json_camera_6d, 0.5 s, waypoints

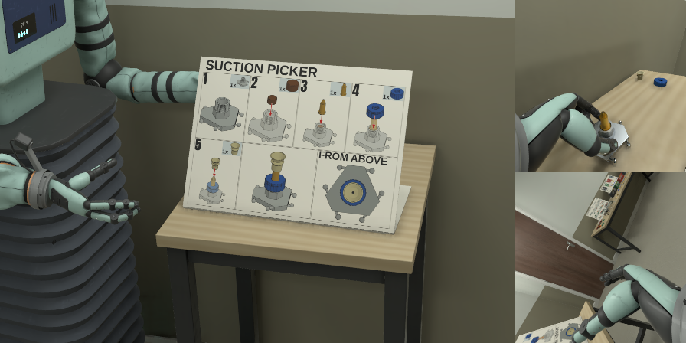R -219 21 1387, 90 -32 31, 44 71 -56, 81, tips 13 -10 103, 18 89 104, 3 90 105. L 57 -68 1891, 49 87 5, -61 38 -70, 23, tips 13 -15 104, 13 -64 106, 6 -37 63. Base. Camera 827, -5 -89 -45
{"right": {"position": [-0.219, 0.021, 1.387], "rotation": [0.040, -0.635, -0.772, 0.437, 0.706, -0.558], "gripper": 0.081, "thumb": [0.013, -0.010, 0.103], "index": [0.018, 0.089, 0.104], "middle": [0.003, 0.090, 0.105]}, "left": {"position": [0.057, -0.068, 1.891], "rotation": [0.623, -0.315, -0.716, -0.608, 0.383, -0.696], "gripper": 0.023, "thumb": [0.013, -0.015, 0.104], "index": [0.013, -0.064, 0.106], "middle": [0.006, -0.037, 0.063]}, "base": [0.000, 0.000, 0.000]}

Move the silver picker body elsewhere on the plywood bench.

{"right": {"position": [-0.219, 0.021, 1.388], "rotation": [0.037, -0.635, -0.772, 0.438, 0.704, -0.559], "gripper": 0.081, "thumb": [0.013, -0.010, 0.103], "index": [0.018, 0.089, 0.104], "middle": [0.003, 0.090, 0.105]}, "left": {"position": [0.057, -0.068, 1.891], "rotation": [0.623, -0.315, -0.716, -0.608, 0.382, -0.696], "gripper": 0.011, "thumb": [0.013, -0.022, 0.104], "index": [0.013, -0.053, 0.106], "middle": [0.006, -0.037, 0.063]}, "base": [0.000, 0.000, -0.001]}
